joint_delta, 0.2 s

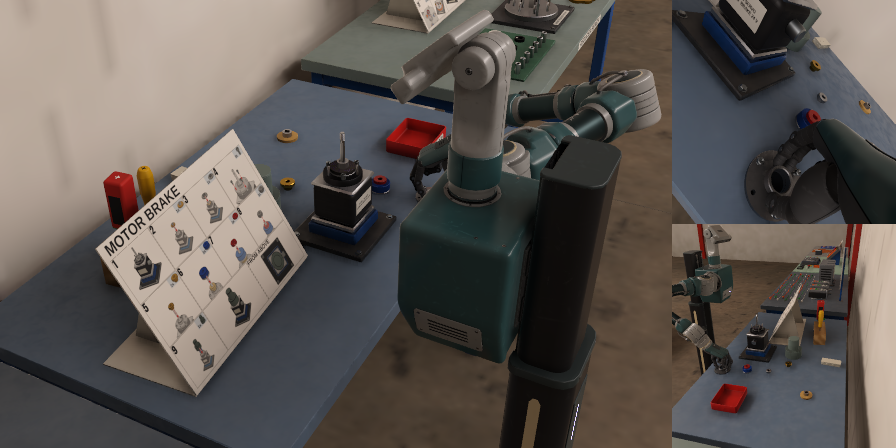R joints 77 116 -101 104 120 -37 -51, 311 -516 780, 1 0 -100, 94 33 1, 29, tips 14 23 124, 24 66 125, 7 68 125, -10 43 56, -22 42 51. Torso joints 578. Base. Camera -279 973 1803, 40 -71 -57, -88 -48 -2

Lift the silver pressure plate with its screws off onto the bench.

R500501502500501497499485t501519495i499492498m500490496r500500500l501499500 B500500500
